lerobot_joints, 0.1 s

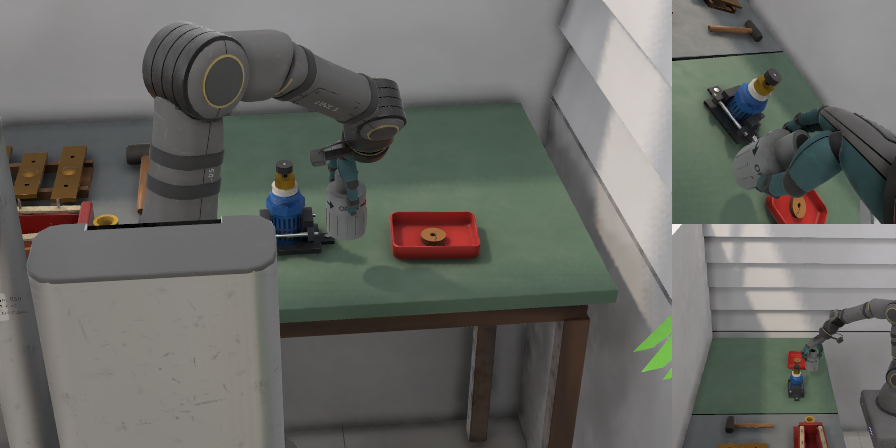R joints 27 5 -22 119 49 46 -90, 384 -218 123, 1 0 -100, 99 16 1, 48, tips 13 10 104, 21 70 105, 6 71 105. Torso joints 474. Base. Camera -970 -88 935, 84 -7 -53, -9 -100 -1
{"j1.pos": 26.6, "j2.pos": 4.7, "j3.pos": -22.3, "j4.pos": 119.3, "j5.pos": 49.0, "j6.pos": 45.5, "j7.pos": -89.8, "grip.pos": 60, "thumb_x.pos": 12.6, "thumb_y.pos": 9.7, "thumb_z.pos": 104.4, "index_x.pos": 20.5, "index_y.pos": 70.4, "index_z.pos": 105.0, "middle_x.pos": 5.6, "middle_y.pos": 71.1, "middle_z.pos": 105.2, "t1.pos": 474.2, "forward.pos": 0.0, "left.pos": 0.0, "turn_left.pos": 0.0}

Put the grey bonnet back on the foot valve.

{"j1.pos": 27.0, "j2.pos": 11.7, "j3.pos": -19.9, "j4.pos": 97.0, "j5.pos": 42.3, "j6.pos": 75.9, "j7.pos": -101.1, "grip.pos": 42, "thumb_x.pos": 14.7, "thumb_y.pos": 35.8, "thumb_z.pos": 99.3, "index_x.pos": 19.1, "index_y.pos": 57.4, "index_z.pos": 103.4, "middle_x.pos": 5.3, "middle_y.pos": 56.9, "middle_z.pos": 102.3, "t1.pos": 474.2, "forward.pos": -0.1, "left.pos": 0.0, "turn_left.pos": 0.0}
